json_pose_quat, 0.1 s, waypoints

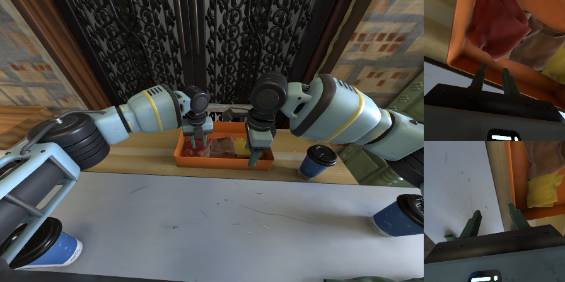R 506 -103 166, 0 0 -100, 100 1 0, 60. L 618 81 85, 0 0 -100, 22 -97 0, 34. Base. Head 3 45. Camera 211 4 515, 71 4 -71, 5 -100 0
{"right": {"position": [0.506, -0.103, 0.166], "rotation": [0.003, -0.705, -0.709, 0.000], "gripper": 0.060}, "left": {"position": [0.618, 0.081, 0.085], "rotation": [0.002, -0.994, -0.113, -0.002], "gripper": 0.034}, "base": [0.000, 0.000, 0.000], "head": [0.054, 0.786]}

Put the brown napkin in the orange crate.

{"right": {"rotation": [0.003, -0.706, -0.708, 0.001]}, "left": {"position": [0.620, 0.076, 0.074], "rotation": [0.002, -1.000, -0.011, -0.001]}, "base": [0.000, 0.001, 0.000], "head": [0.059, 0.786]}
